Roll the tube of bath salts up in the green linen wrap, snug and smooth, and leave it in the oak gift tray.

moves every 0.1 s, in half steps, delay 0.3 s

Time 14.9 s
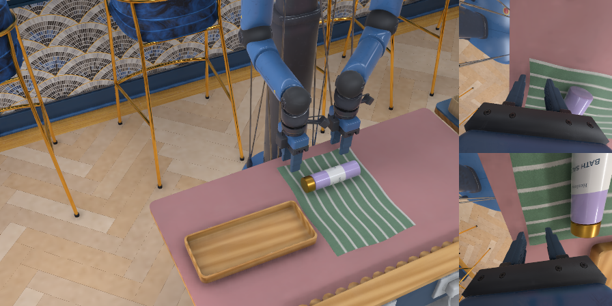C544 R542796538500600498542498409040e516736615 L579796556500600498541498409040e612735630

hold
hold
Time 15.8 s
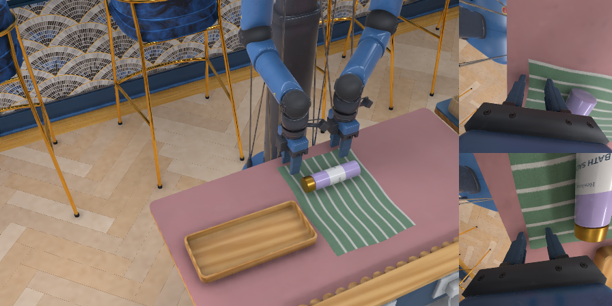C544 R542799538500600498541498409040e516736615 L579799556501600498541498409040e612735629

R500516500500500500460 L500514500500500500460
hold
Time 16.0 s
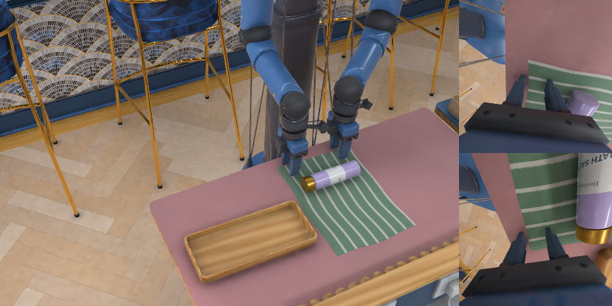C544 R542800538500600498541498409040e516736615 L579800556501600498541498409040e612735629

hold
hold
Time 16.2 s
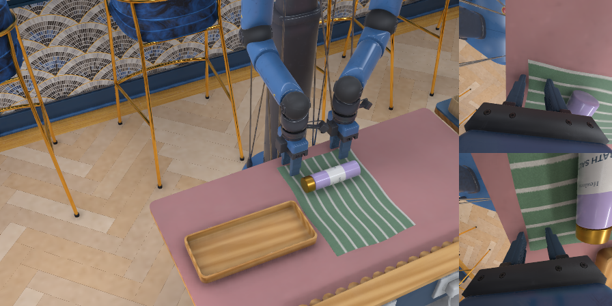C544 R542800538500600498541498409040e516736614 L579800556501600498542498409040e612734628

hold
hold
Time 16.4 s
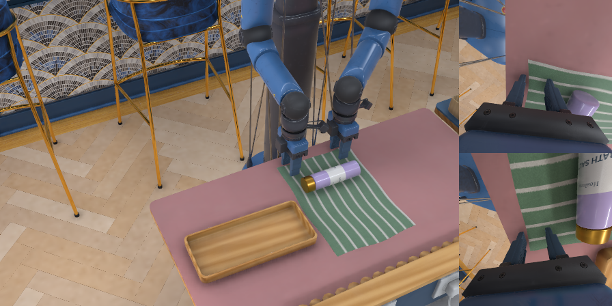C544 R542800538500600498541498409040e516736614 L579800556501600498541498409040e612735628

hold
hold
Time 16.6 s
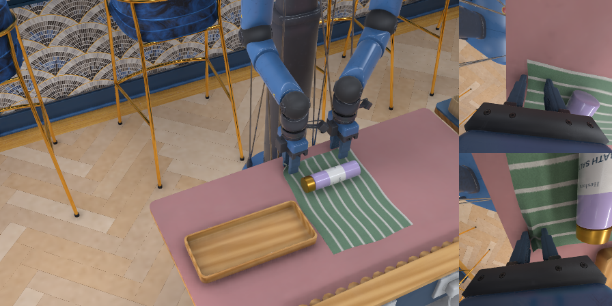C544 R542800538501600497542497409017e516736615 L579800556501600498541498409031e612735629

hold
hold
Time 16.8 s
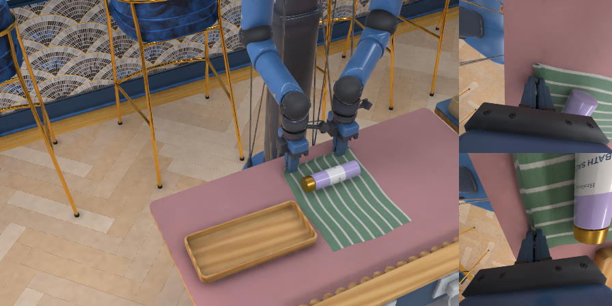C544 R542800537501600496542496409007e516736615 L579800555501600497541497409004e612735629

R496500505506500502500 L502498504504500501500
R496482505508500503500 L503480502506500502500
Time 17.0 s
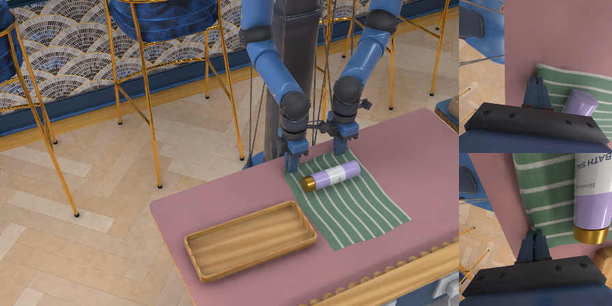C544 R542800537501600496541496409007e516736615 L579800555501600497541497409002e612735629

R501464496 L504462495
R504452491 L504454491
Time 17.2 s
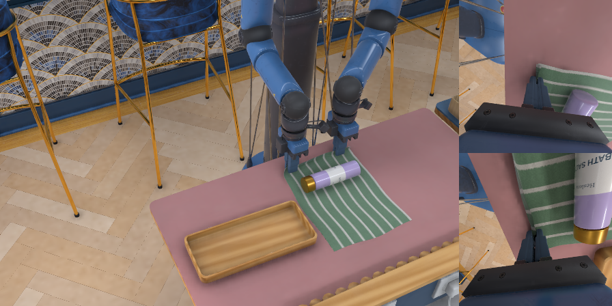C544 R542800537501600496541496409007e516736615 L579800555501600497541497409002e612735629

R509448484 L509450484
R512450477 L512448477
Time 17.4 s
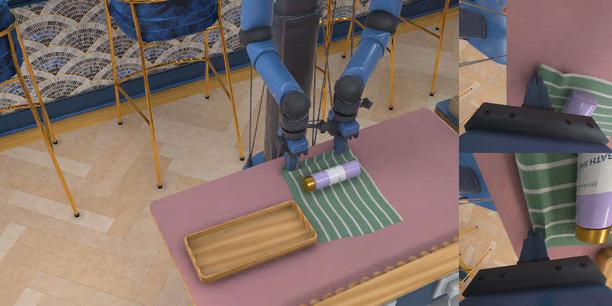C544 R542799538500600499541499409002e516736614 L579798555500600499541499409002e612735629

R515454466 L515454466
R518460459 L519462460
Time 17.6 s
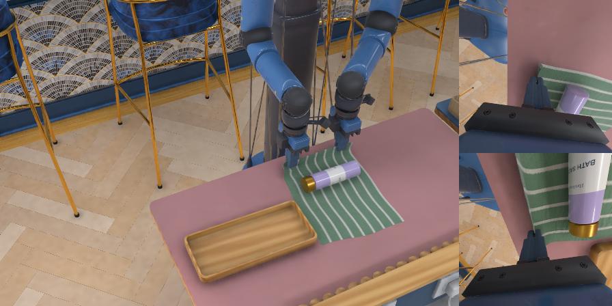C544 R542794537500600499541499409002e516736613 L579793554500600499541499409002e612735628

R521470451 L521470454
R523480448502500501500 L524480450502500501500
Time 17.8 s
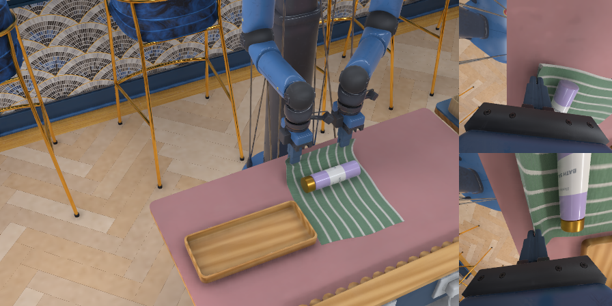C544 R544788535500600499541499409002e517736610 L581787552500600499541499409002e611734626

R525490449506500502500 L525490449506500502500
R525498449509500504500 L525500449509500504500
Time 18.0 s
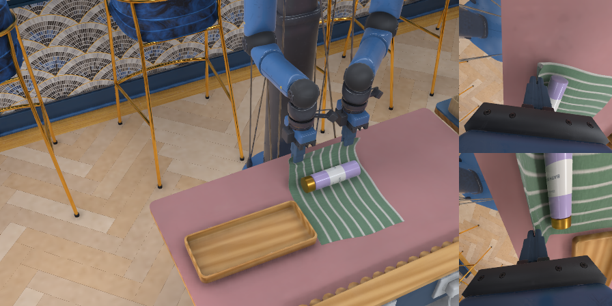C544 R546783530500600499541499409002e519736605 L583783547500600499541499409002e611733622

R522508449515500506500 L524508450515500506500
R521512451520500510500 L521512454520500510500
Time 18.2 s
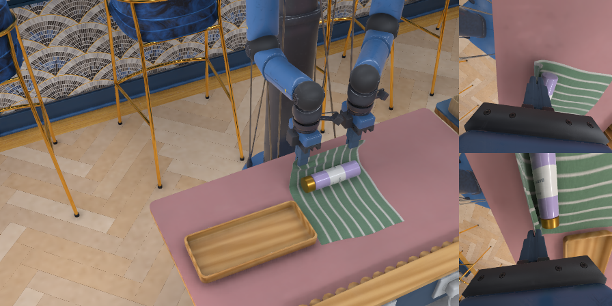C544 R548781524500600500542500409002e522736598 L585781542500600500541500409002e610732617

R518514459520500510500 L518514459520500510500
R515516466517500507500 L516514465517500507500
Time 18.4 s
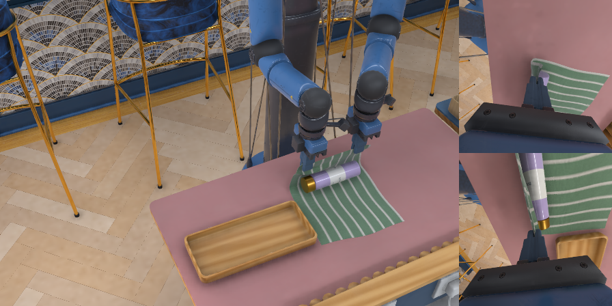C544 R551781519498600504542504409002e525735590 L588781536498600504541504409002e610729611

R514518471514500508500 L514514471515500506500
R512516477513500507540 L512514477513500507540
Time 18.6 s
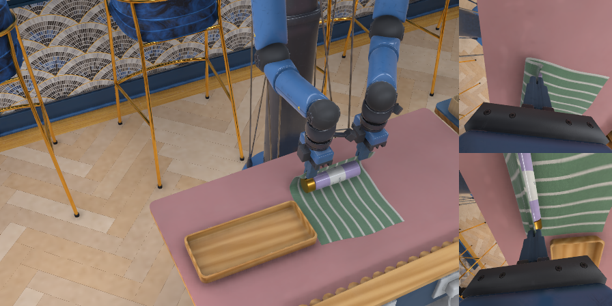C544 R553782513495599512541513410002e528733581 L590782531495599512541513410002e610725602

R507510487509500504540 L507510487506500505540
R501502496502500501540 L502504497502500501540
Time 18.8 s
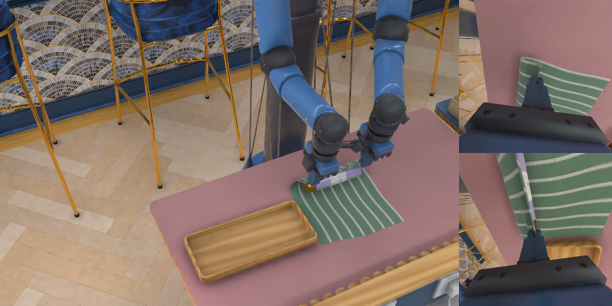C544 R555784509492598519541520411002e531731573 L592784527492598519540520411002e610721595

R500498500500500500540 L500500503500500500540
R499498502500500500540 L500498503500500500532
